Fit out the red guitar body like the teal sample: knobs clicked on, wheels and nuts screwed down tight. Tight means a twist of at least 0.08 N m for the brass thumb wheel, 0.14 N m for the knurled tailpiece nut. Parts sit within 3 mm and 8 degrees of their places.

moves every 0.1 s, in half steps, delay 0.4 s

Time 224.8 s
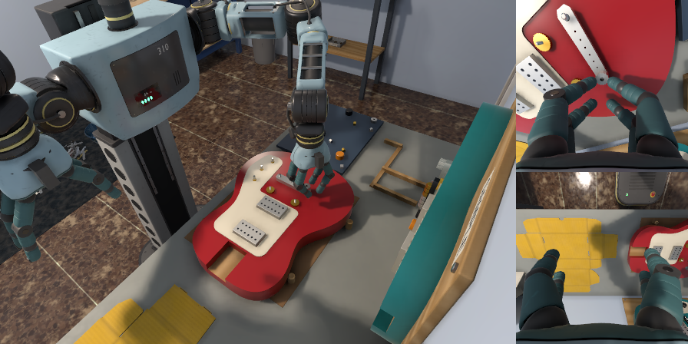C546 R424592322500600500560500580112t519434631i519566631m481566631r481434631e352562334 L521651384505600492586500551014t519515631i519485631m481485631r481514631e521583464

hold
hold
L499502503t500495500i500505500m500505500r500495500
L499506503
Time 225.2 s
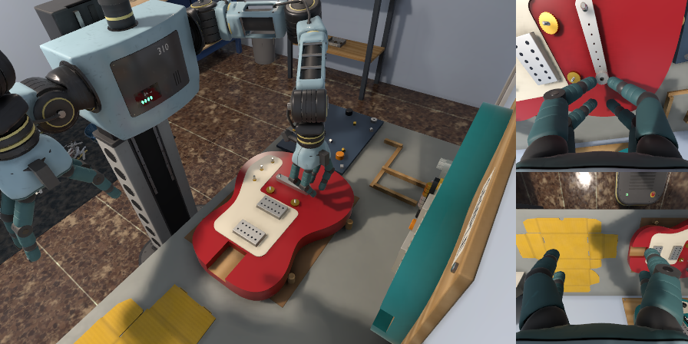C546 R424592322500600500560500580112t519434631i519566631m481566631r481434631e352562334 L522651385506600493578500563014t519515631i519485631m481485631r481514631e521582464

L499510503t500495500i500505500m500505500
L499510503500504500500t500495500i500505500m500505500r500495500
L496508502500522500500t500495500i500505500m500505500r500495500
L493508499500548500500t500494500i500506500m500505500r500495500
L488510496500586500500t500498499i500503499m500502500r500499500
L483510496498616501500t500493497i500510496m500508496r500492496
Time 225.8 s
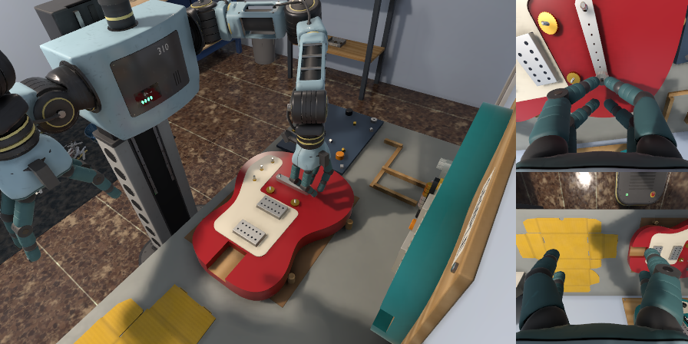C546 R424592322500600500560500580112t519434631i519566631m481566631r481434631e352562334 L521652385506600493578500563005t519510631i519489631m481489631r481510631e521583464

L480510498498638501500t500489494i500516491m500515492r500485492e501508502
L477510503498646501500t500486493i500520489m500518490r500482490
L477510507498650501500
L479508511498652501500
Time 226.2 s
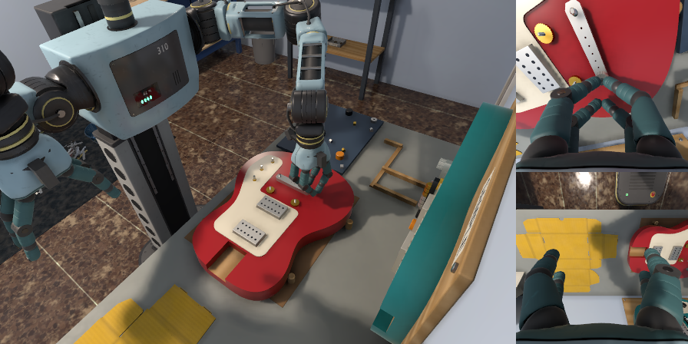C546 R423592322500600500560500580112t519434631i519566631m481566631r481434631e352562334 L520652384504600492592500539002t519509632i519491632m481493632r481507631e521584464

L480508515498652501500
L482508518498652501500
L485508521498652501500
L490508524500652500500
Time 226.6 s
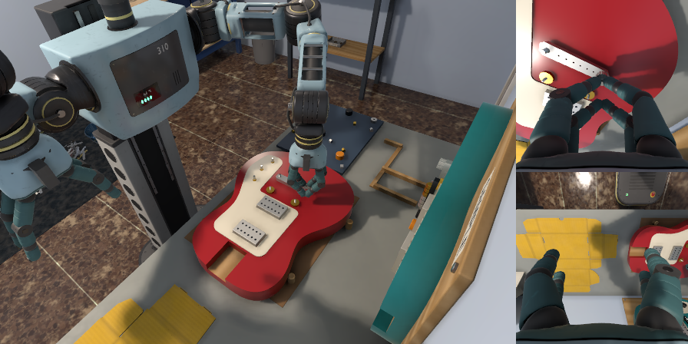C546 R424592322500600500560500580112t519434631i519566631m481566631r481434631e352562334 L518652384498600492596500472002t519509631i519491631m481495630r481505630e521584464

L495508524500650500500
L499508524501650502500
L504508524501650502500
L508508525501652502500e500502500
